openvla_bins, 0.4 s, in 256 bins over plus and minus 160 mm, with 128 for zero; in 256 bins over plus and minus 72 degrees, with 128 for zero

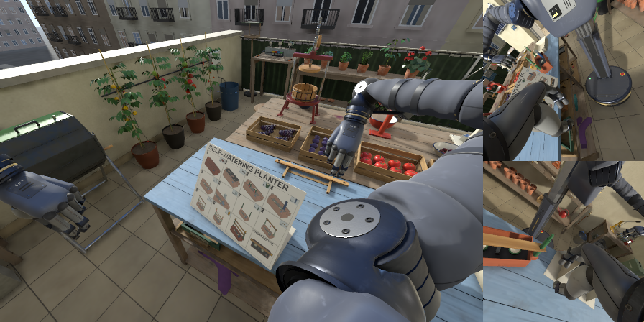R 302 19 565, 0 75 66, -57 54 -62, 36, tips 15 22 124, 24 73 126, 6 73 126, -10 40 66, -21 39 59. L -376 147 397, 0 76 65, -98 -12 15, 31, tips 16 -24 125, 24 -70 126, 6 -70 125, -10 -40 66, -21 -39 59. Base. Head -46 40. Camera 685, 0 -76 -65

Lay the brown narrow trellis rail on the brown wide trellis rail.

133 127 157 128 151 147 101 128 128 128 128 128 128 128 128 128 128 128 128 128 128 128 128 128 128 128 128 128 83 128 128 128 128 128 128 128 128 128 128 128 128 128 128 128 128 128 128 128 128
